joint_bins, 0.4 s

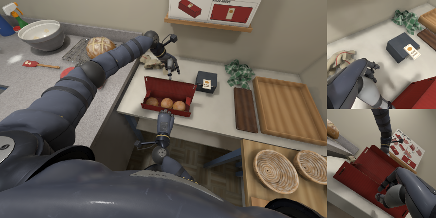R joints -9 0 -56 99 -86 -50 80, 414 86 58, 73 9 -68, 68 7 73, 0, tips 15 37 124, 16 57 126, 6 44 74, -10 40 66, -21 39 59. L joints 68 22 -68 55 90 -67 21, 638 74 129, -48 -41 -77, -87 30 39, 71, tips 15 12 123, 15 -106 124, 6 -44 74, -10 -40 66, -22 -39 60. Torso joints 781. Base. Camera 115 15 636, 49 12 -86, 23 -97 0

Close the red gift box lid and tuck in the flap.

132 126 129 121 125 127 135 0 128 128 128 128 128 128 128 128 128 128 128 128 128 128 128 131 129 120 129 134 132 129 190 128 128 128 128 128 128 128 128 128 128 128 128 128 128 128 128 128 128 128
